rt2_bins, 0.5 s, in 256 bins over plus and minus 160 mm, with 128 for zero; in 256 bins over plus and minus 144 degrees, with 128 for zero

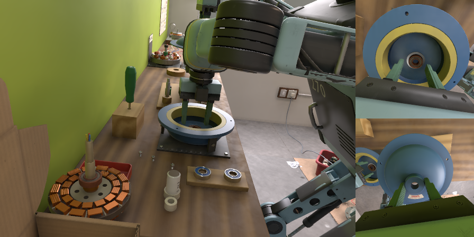R 440 -306 273, 0 0 -100, 16 -99 -1, 49. L 442 -32 58, 1 -1 -100, -99 -14 -1, 56. Base. Camera 484 689 387, 1 -91 -42, -99 -5 9

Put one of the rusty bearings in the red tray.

0 128 128 128 128 128 128 165 129 128 115 128 128 128 124 128 128 128
